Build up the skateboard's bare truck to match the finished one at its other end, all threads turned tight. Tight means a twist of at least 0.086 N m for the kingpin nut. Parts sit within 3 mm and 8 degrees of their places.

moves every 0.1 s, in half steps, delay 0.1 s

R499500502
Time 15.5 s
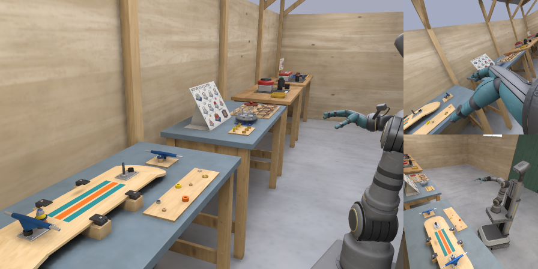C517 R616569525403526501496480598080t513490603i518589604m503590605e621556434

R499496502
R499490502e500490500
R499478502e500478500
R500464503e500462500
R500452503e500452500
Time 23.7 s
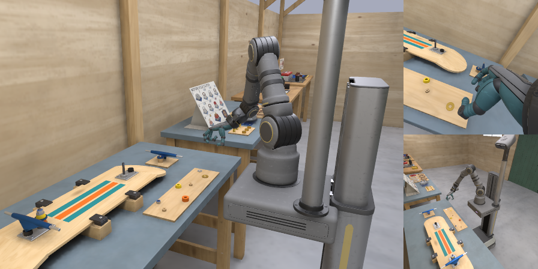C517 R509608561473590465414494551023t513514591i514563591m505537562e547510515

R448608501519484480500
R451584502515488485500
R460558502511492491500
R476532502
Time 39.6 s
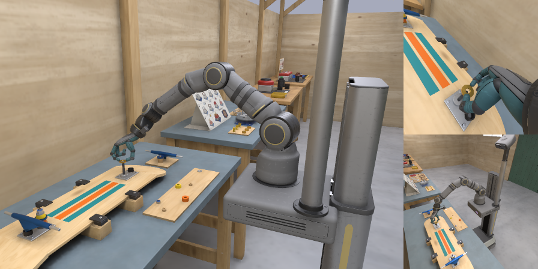C517 R425612529498597474400500507013t514521591i514556592m505537557e513529512

R501536502
R501548502
R501556502
R500552500
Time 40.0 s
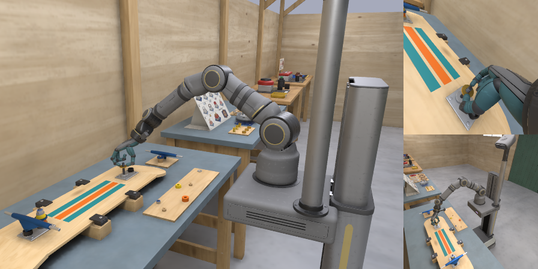C517 R425618529498597474400500507013t514521591i514556592m505537557e512531513

R500540500
R500522500
hold
hold
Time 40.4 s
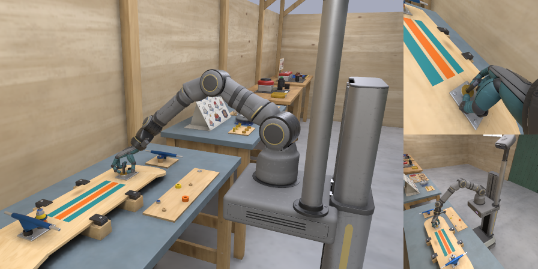C517 R425625529498597474400500507013t514521591i514556592m505537557e510535515

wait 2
Ri500498500
Rt500500501i500499500
Rt500499500i500501500
Rt500498500i500502500
Rt500497500i500503500
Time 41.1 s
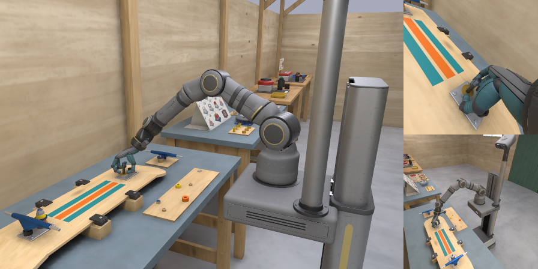C517 R425625529498597474400500507013t514520591i514556592m505537557e510535516

R501500502t499496500i499505500m500500501
Rt499498500m500500503
Rm500500504
Rm500500504
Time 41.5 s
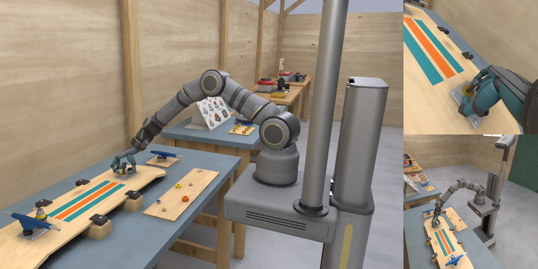C517 R425625529498597474400500507019t514517591i514561592m505537558e510536516

hold
R500494500m500500502
R500482500
R500466500
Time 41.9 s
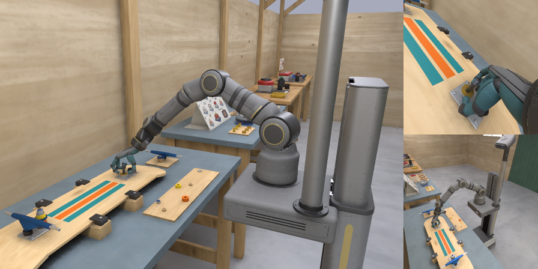C517 R425625529498597474400500507019t513517591i514561592m505537562e510536516

R500450500
R500434500
R501420502
R501422502
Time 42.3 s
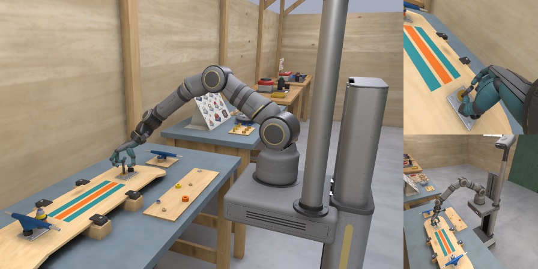C517 R425617529498597474400500507019t513517591i514561592m505537562e512532514

R500436500
R501458502
hold
R500490500
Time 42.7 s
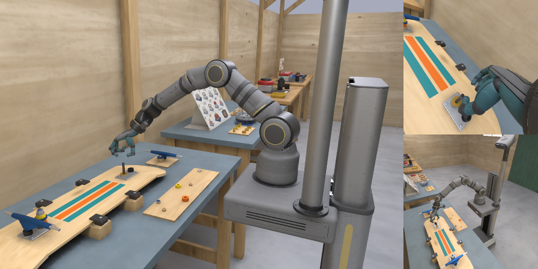C517 R425607529498597474400500507019t513517591i514561592m505537562e514527511

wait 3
Ri500501500
Rt500498503i499503504
Rt501492510i499512511
Rt502481513i499521512
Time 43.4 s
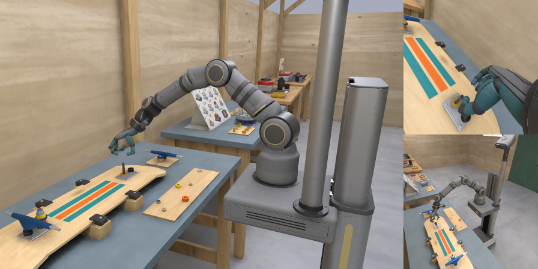C517 R425606529498597474400500507020t513517591i513562593m505537562e514526511

Rt501477509i500523507
Rt500481503
Rt498490499
Rt498495499
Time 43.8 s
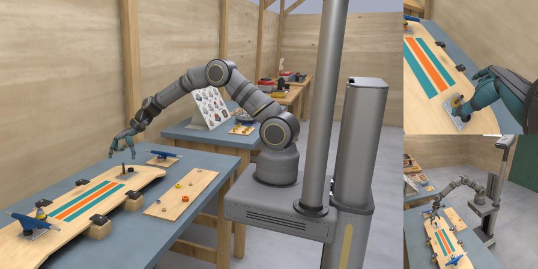C517 R425606529498597474400500507055t515494604i512588604m505537562e514527511

hold
hold
R512500498496502500500t500510501i500496501
R528500493491504500500t500516501i500490501
R560502485480510502500t500516501i500489501
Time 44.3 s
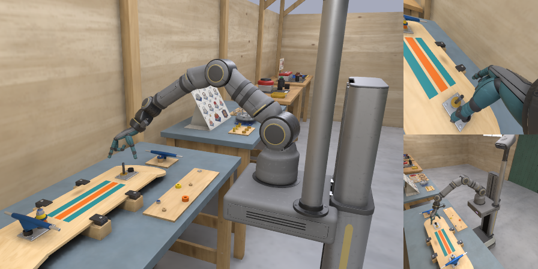C517 R425606529498597474400500507058t513491604i513588604m505537562e515526511

R589502478472514504500t500513500i500487500e559454511
R614506471464520506500t500513500i500487500
R628510468460522506500t500507500i500487500
R634522465458522507500t500506500i500493500
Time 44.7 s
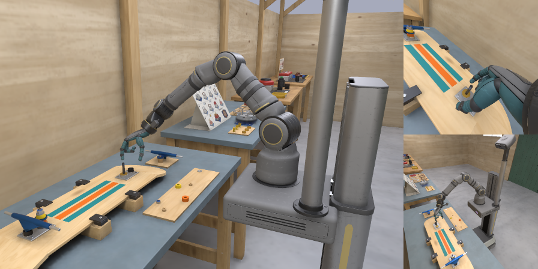C517 R436607525494592462401499514032t513510604i513572605m505537562e523520512

R635534464457522510500i500495500
R635544462458520512500i500496500
R631552464460520511500t500499500i500499500
R627558464463520511500t500503500i500495500
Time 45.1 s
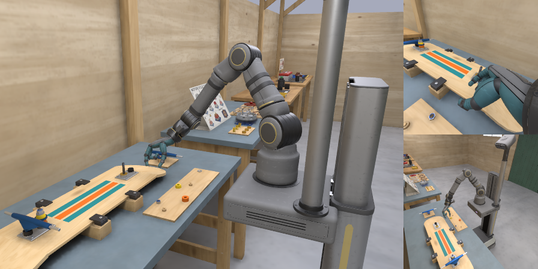C517 R458611519484581444404499527022t513515604i513563605m505537562e535515516

R619566467466518509500t500501500i500499500
R606572469471516509500t500504500i500496500
R590576473477512508500t500501500i500501500
R567566481
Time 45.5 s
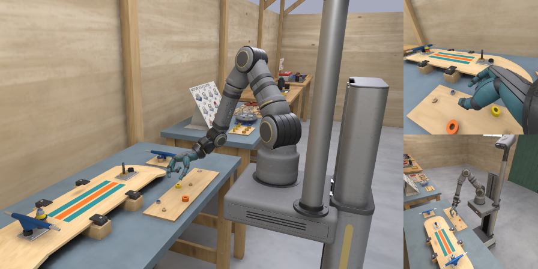C517 R477621513472567431407499537019t513517605i513561605m505537562e540519525

R545552487492504502500
R524530494
hold
hold
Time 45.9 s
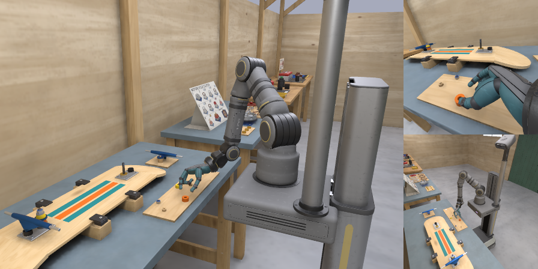C517 R486630510468562428409500541019t513517605i513562605m505537562e541527533

R500500500
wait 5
R498500501
hold
hold
R497506495498500501500
R497514490
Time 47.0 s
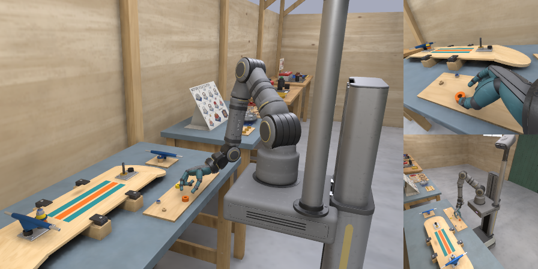C517 R487630510468562428409500540019t513517605i513562605m505537562e541527534

R495524482
R493528479
R491526480
R493520483
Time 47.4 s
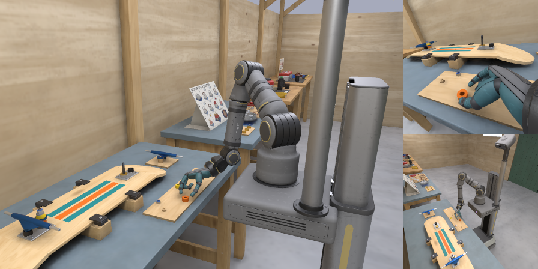C517 R486633507468561428409500540019t513517605i513562605m505537562e540531536

hold
hold
R499502498
hold
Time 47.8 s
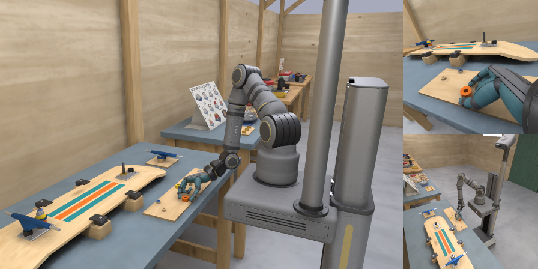C517 R485636505468561428409500540019t513517605i513562605m505537562e539533537

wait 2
Rt500505500i500495500
hold
Rt500505500i500495500
Rt500505500i500495500
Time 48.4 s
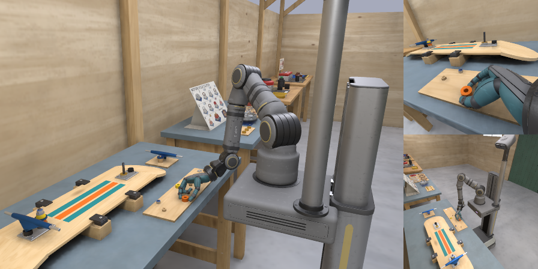C517 R485636505468561428409500540014t513521605i513558605m505537562e539533537

Rt500502500i500497500
Rt500504499i501495499
Rt500508497i501491497m500500497
Rt501512496i502488496
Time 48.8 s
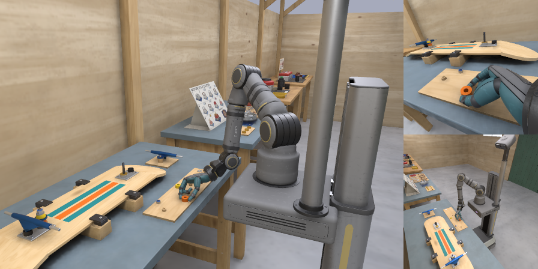C517 R485636505468561428409500540012t513522605i513556606m505537562e539533537

hold
Rt501513497m500500497
Ri501489497
Ri501488497m500500497
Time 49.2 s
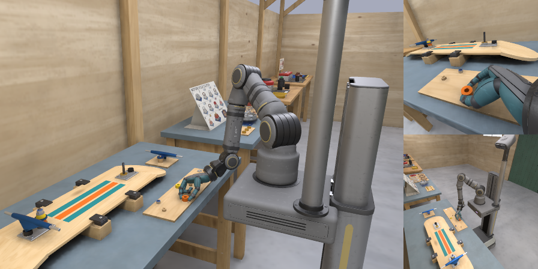C517 R485636505468561428409500540010t513523604i513555605m506537558e539533537

Rm500500497
hold
R498496501i502487496m500500498
R498486501m500500498
R496472502
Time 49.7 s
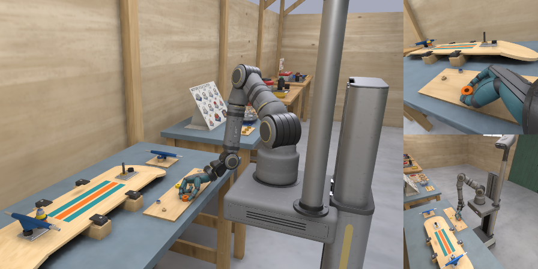C517 R485636505468561428409500540010t513523604i513555605m506537555e539533537

R485446506500502500500
R470424512500504500500t501513496m500501499
R444412522500508500500
R423416531500510500500
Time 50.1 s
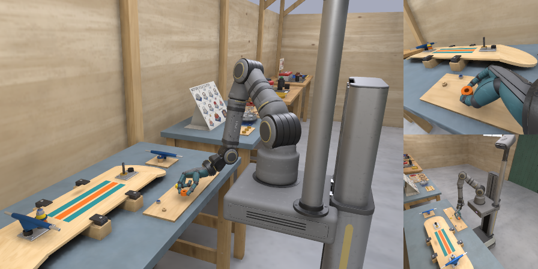C517 R483629506467561428409500541010t513523604i513555605m506537553e540527533

R403428540500510500500
R390440545500510500500
R384448546498512501500
R380454548498512501500
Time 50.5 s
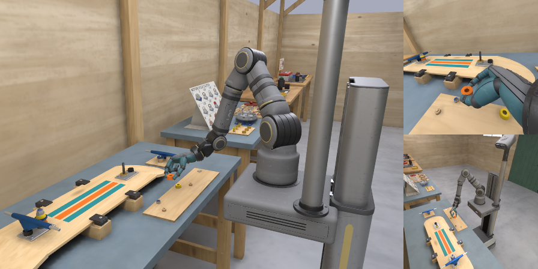C517 R469617512464562430411500546010t513523604i513555605m506538553e539519524

R380458548500514500500
R380460548500514500500
R383462549501514502500
R385466548501514502500
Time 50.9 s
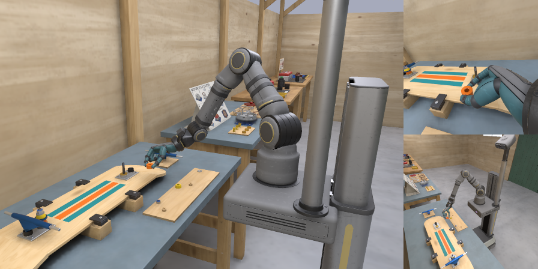C517 R450610519460561432414501552010t513523604i513555605m506538553e534520523

R393480546501512502500
R405496539500510500500
R428512531
R450518521
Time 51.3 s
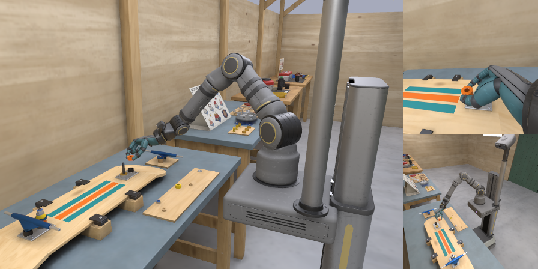C517 R432606527455561435418500557010t513523604i513555605m506538553e528525524

R473516513
hold
hold
R498500501501502502500
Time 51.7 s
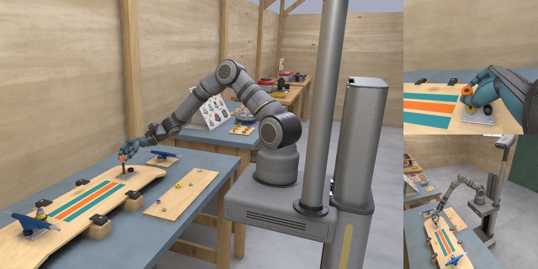C517 R425608529454561435419500558010t513523604i513555605m506538553e524529525

hold
hold
R501500502
hold
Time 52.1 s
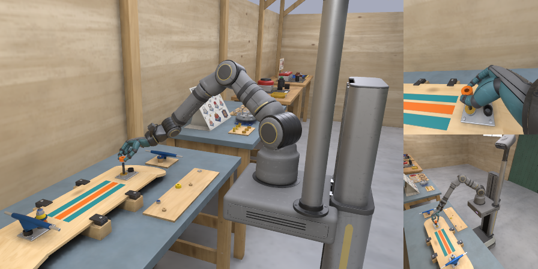C517 R425608529453561436419500559010t513523604i513555605m506538553e524530525

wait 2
R502504499
R503508496
R503514496
R501518497
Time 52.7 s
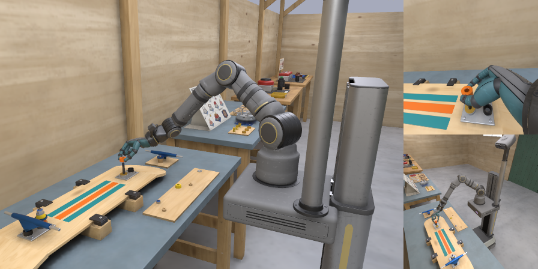C517 R425609529453561436419500559010t513523604i513555605m506538553e524530525

R500528500
R500538500
R501548502
R501550502
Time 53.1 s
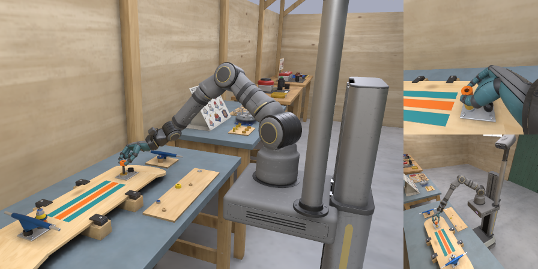C517 R425613529453561436419500559010t513523604i513555605m506538553e523532527

R500544500
R500532500
R500518500
hold
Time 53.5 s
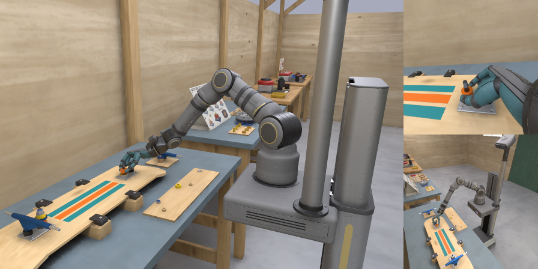C517 R425620529453561436419500559010t513523604i513555605m506538553e521537529

hold
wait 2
Rt500506499i501494499
Rt500499500i500499500
Ri500501500
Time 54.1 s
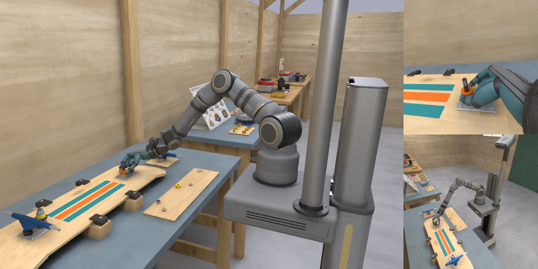C517 R425621529453561436419500559011t513523604i513556605m506538553e520538529

Rt500499500i500501500
Rt500499500i500502500
Rt500498500i500503500
R500500500t500497500
Rt500498500m500500501
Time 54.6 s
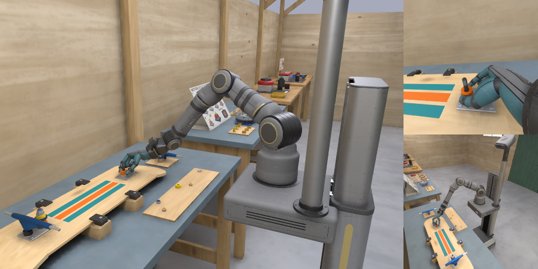C517 R425621529453561436419500559015t513520604i513559605m506538553e520538529

Ri500501500m500499505
Ri500501500m500498506
R501492502m500499506
R502478504m500500505
R507456508
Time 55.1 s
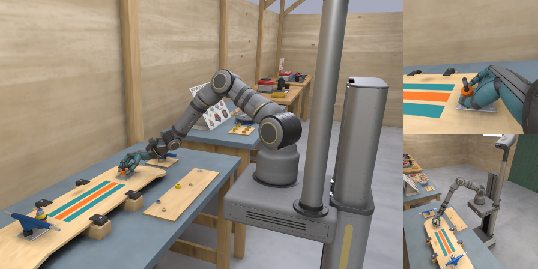C517 R425621529453561436419500559017t513519604i513560605m506536559e520538529

R512432518
R517424523t500499500
R518432524
R515452519
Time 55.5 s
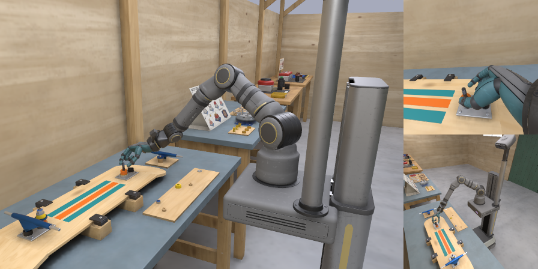C517 R427613531453561436419499559017t513519604i513561605m506537562e523532527

R509474511
hold
hold
hold
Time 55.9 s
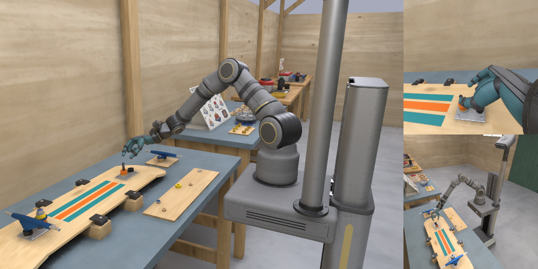C517 R429607533453561436419500559018t513518604i513561605m506537562e526528525

hold
B502497500
B509489500
B519477500
R498502505499500498500 B529466500
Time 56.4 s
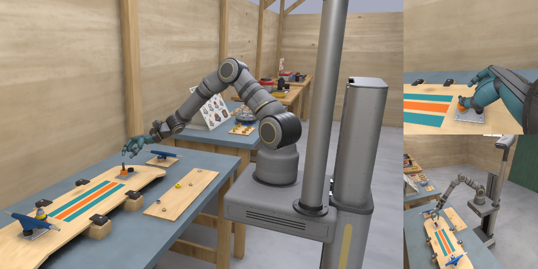C517 R428606535453561436419499559018t513518604i513561605m506537562e525528527

B536458500
B539454500
B539453501
B535457501
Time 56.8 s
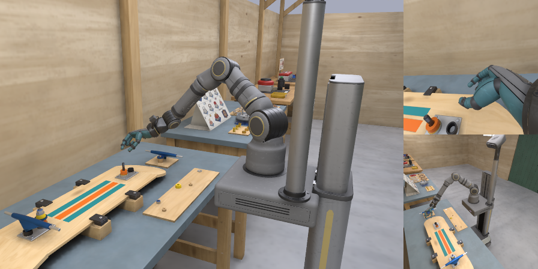C517 R422607555454561436419500559018t513518604i513561605m506537562e519528547

B529465500
B520476500
B510488500
hold
